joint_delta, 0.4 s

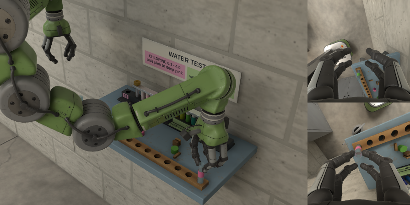R joints 35 7 31 72 124 143 18, 453 -457 75, 0 0 -100, 34 94 0, 14, tips 19 -16 147, 18 15 147, -18 11 146, -18 -11 146. L joints 6 -19 87 41 126 141 -81, 494 243 155, 0 0 -100, 94 -34 0, 34, tips 19 25 147, 18 -25 147, -18 -25 147, -18 25 147. Torso joints 794. Base. Camera -230 -861 770, 63 56 -54, 66 -75 1

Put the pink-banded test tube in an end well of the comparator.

R500492529495474533474486t500512495i500483492m500486493r500514493 L500500500500500500500499t500501500i500500500m500500500r500500500 B500500500
